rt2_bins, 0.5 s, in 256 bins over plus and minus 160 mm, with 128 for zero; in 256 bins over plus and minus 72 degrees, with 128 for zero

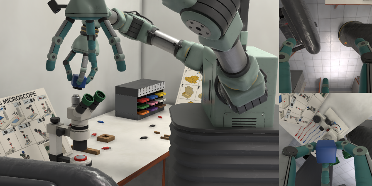R 522 -121 368, 22 6 -97, -94 28 -19, 43, tips 0 -30 146, 28 16 146, -23 13 145. L 426 421 505, -1 0 -100, 0 -100 0, 142, tips 0 82 147, 71 -41 147, -71 -41 147. Base. Camera 317 1349 638, 0 -98 -21, -100 0 2

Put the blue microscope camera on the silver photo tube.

0 130 129 118 128 128 128 204 128 128 128 128 128 128 128 128 128 128 128 128 128 128 128 0 128 128 128 128 128 128 128 128 128 128 128 128
